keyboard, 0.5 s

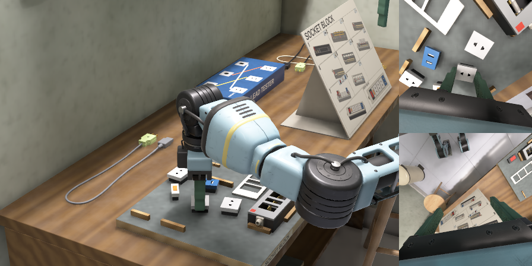R 474 409 1512, 0 100 0, -85 0 -52, 110. L -2 687 1156, -1 100 1, -1 1 -100, 41. Base. Camera 733, 0 42 91, 100 0 0

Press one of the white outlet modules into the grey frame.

L> d1 r35 x12
